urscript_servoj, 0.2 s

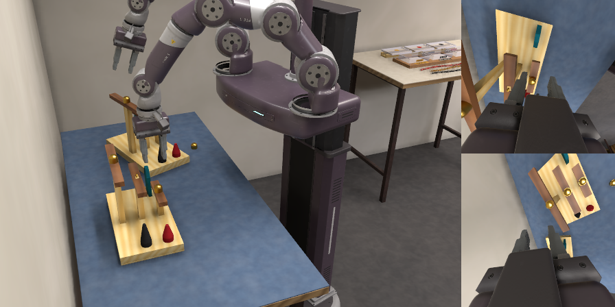R joints 35 -4 25 118 0 21 75, 354 -397 363, 28 -20 -94, -89 31 -33, 40. L joints -38 38 28 78 -1 37 -64, 413 -81 193, 0 1 -100, -98 22 1, 44. Torso joints 816. Base. Camera 895 1021 845, -49 -73 -48, -82 57 -1
servoj([0.6175, -0.0716, 0.4280, 2.0623, -0.0064, 0.3723, 1.3139]) # right
rq_move(146) # right
servoj([-0.6598, 0.6633, 0.4955, 1.3527, -0.0131, 0.6397, -1.1212]) # left
rq_move(135) # left
set_torso([0.816])
set_base([0.000, 0.000, 0.0000])

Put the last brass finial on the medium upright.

servoj([0.6237, -0.0757, 0.4283, 2.0663, 0.0032, 0.3710, 1.3000]) # right
servoj([-0.6635, 0.6587, 0.4972, 1.3569, -0.0157, 0.6375, -1.1163]) # left
set_base([-0.006, -0.004, -0.0458])
